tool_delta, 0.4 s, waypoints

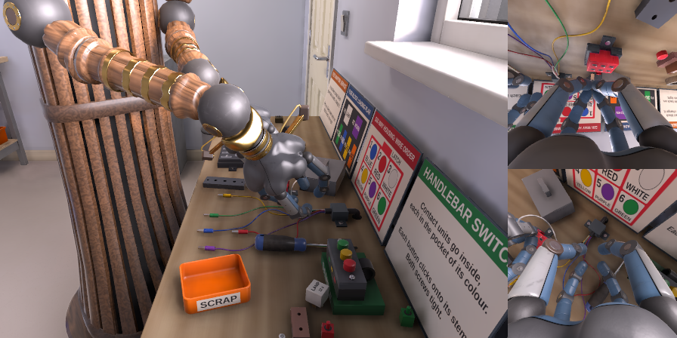R 100 368 650, 53 76 39, -1 46 -89, 36, tips 0 -28 179, 28 0 179, 0 28 179, -28 0 179. L 60 367 792, 62 78 11, -67 45 60, 5, tips 0 12 178, 13 0 179, 0 -13 179, -12 0 178. Base. Camera 1275, -1 43 90, 100 1 0

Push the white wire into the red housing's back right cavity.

R500500500500500500501t500499500i500500499m500500500r499501500 L502505508497505501495t500499500i498501499m499505498r505498497 B500500500
